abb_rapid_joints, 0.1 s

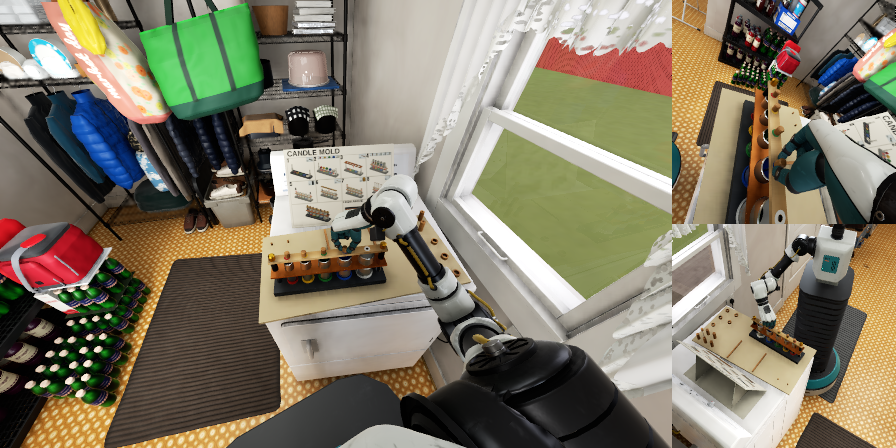R joints 15 34 129 58 -99 -11, 430 -252 1078, 0 1 -100, 71 71 1, 2, tips 16 36 124, 16 59 125, 7 45 63, -10 43 56, -22 42 51. Torso joints 443. Base. Head -26 43. Camera 77 -58 1556, 65 -31 -69, -44 -90 -1
MoveAbsJ [15.4,33.6,129.1,58.4,-98.8,-11.2], vmax, fine, tool0;
g_MoveTo 1.7;
Set_thumb [16.1,35.5,124.4];
Set_index [16.4,59.1,125.4];
Set_middle [6.6,45.4,62.7];
Set_ring [-10.0,43.0,56.0];
Set_little [-22.1,42.2,50.5];
Set_torso [443.3];
Set_base [0.0,0.0,0.0];
Set_head [-25.8,43.1];

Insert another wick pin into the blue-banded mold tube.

MoveAbsJ [15.2,33.4,129.0,58.0,-98.7,-11.4], vmax, fine, tool0;
g_MoveTo 0.0;
Set_thumb [17.4,47.4,120.9];
Set_index [18.1,46.7,121.2];
Set_middle [6.6,44.6,63.4];
Set_ring [-10.1,43.2,56.0];
Set_little [-21.7,42.2,50.4];
Set_base [-0.2,0.0,0.0];
